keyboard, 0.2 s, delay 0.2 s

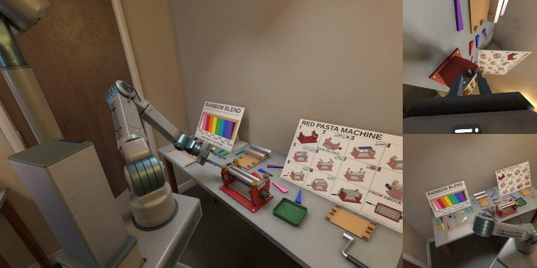R 41 481 778, 85 46 -26, 53 -77 36, 33. Base. Camera 1371, -5 38 92, 99 13 0

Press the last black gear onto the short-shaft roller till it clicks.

> a22 r2 w50 i9 e8 j5
